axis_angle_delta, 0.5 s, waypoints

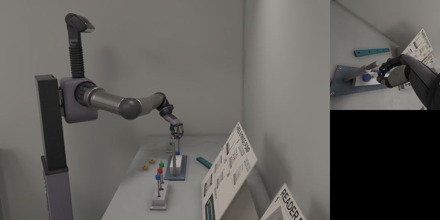R 440 -300 132, -1 0 -100, 39 -92 -1, 13, tips 11 26 104, 21 51 105, 5 51 105, -9 35 48. Base. Camera -221 -1710 604, 39 90 -21, 91 -40 -4

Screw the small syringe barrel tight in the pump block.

position: -0.1 0.0 0.1; rotation: 0.00 -0.01 1.00 48.1; gripper: 1.9; thumb: 0.1 -0.2 0.0; index: 0.0 0.4 0.0; middle: 0.0 0.5 0.0; ring: 0.0 -0.1 0.4
base: 0.0 0.0 0.0
